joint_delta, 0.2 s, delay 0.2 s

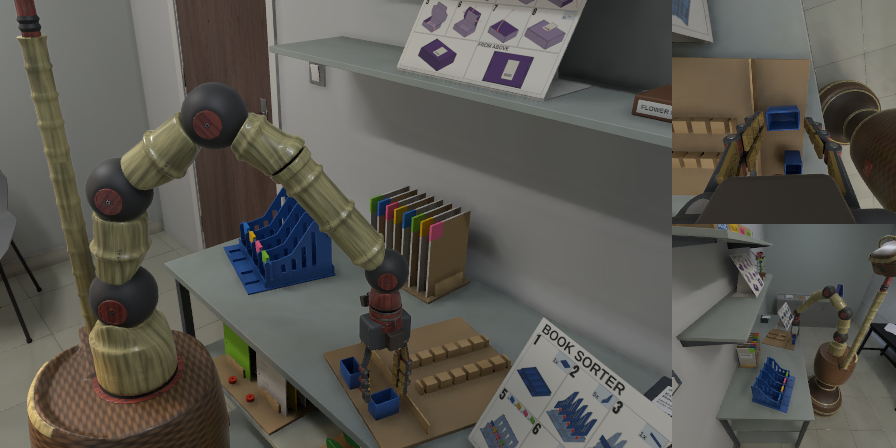R joints 29 8 36 98 0 39 62, 477 -246 75, 0 0 -100, -100 1 0, 65. Torso joints 120. Base. Camera -27 -1064 917, 40 81 -44, 90 -44 -1

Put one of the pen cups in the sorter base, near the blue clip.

R501521518497505461495487 B500500500
